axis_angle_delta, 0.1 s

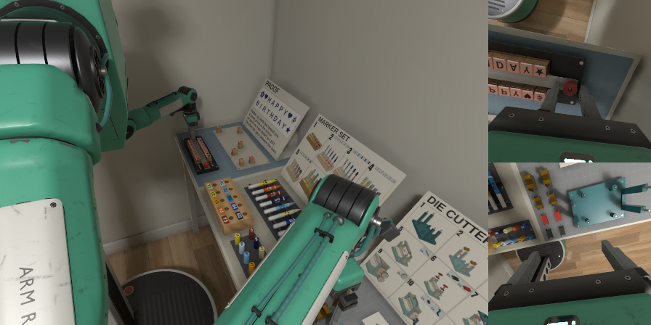R 405 -424 267, 0 0 -100, 0 -100 0, 110. L 354 590 38, 0 -1 -100, -5 100 -1, 35. Base. Camera 187 -626 740, 28 76 -59, 94 -34 1

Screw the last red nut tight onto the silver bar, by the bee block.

right position: 0.0 0.0 0.0
left position: 0.0 0.0 0.0; rotation: 0.05 0.00 1.00 10.1; gripper: 3.6
base: 0.0 0.0 0.0
